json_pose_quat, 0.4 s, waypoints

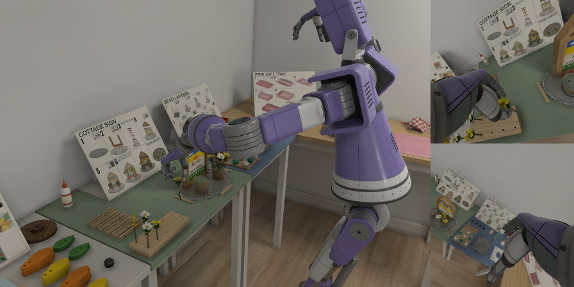R 301 -383 588, 0 0 -100, 100 0 0, 96, tips 15 -12 123, 21 106 124, 4 106 125, -13 107 122. L 504 314 167, -9 -7 -99, -97 -21 10, 28, tips 17 -25 125, 21 -68 125, 4 -68 125, -10 -40 66. Base. Camera -223 1258 799, 48 -79 -39, -86 -52 0
{"right": {"position": [0.301, -0.383, 0.588], "rotation": [0.001, 0.707, 0.707, 0.000], "gripper": 0.096, "thumb": [0.015, -0.012, 0.123], "index": [0.021, 0.106, 0.124], "middle": [0.004, 0.106, 0.125], "ring": [-0.013, 0.107, 0.122]}, "left": {"position": [0.504, 0.314, 0.167], "rotation": [0.055, 0.778, -0.625, -0.011], "gripper": 0.028, "thumb": [0.017, -0.025, 0.125], "index": [0.021, -0.068, 0.125], "middle": [0.004, -0.068, 0.125], "ring": [-0.010, -0.040, 0.066]}, "base": [0.000, 0.000, 0.000]}

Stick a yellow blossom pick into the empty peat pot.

{"left": {"position": [0.552, 0.164, 0.165], "rotation": [0.116, 0.848, -0.517, -0.027], "gripper": 0.013, "thumb": [0.017, -0.038, 0.121], "index": [0.020, -0.062, 0.124], "middle": [0.004, -0.061, 0.123]}}
